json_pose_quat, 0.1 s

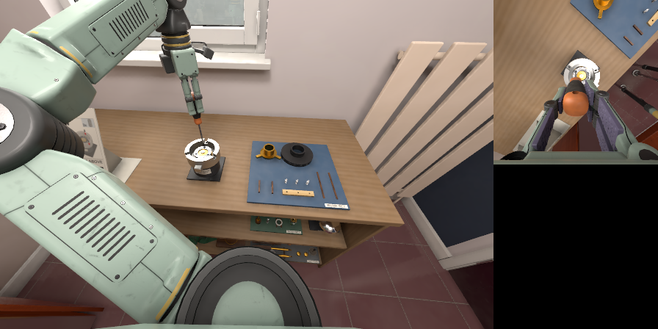R 702 171 270, 0 0 -100, -84 -54 0, 31. Base. Camera 235 1 521, 67 1 -74, 1 -100 0
{"arm": {"position": [0.702, 0.171, 0.270], "rotation": [0.000, -0.878, 0.479, 0.002], "gripper": 0.031}, "base": [0.000, 0.000, 0.000]}

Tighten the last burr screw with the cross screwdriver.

{"arm": {"position": [0.701, 0.170, 0.270], "rotation": [0.000, -0.971, 0.239, 0.002], "gripper": 0.021}}
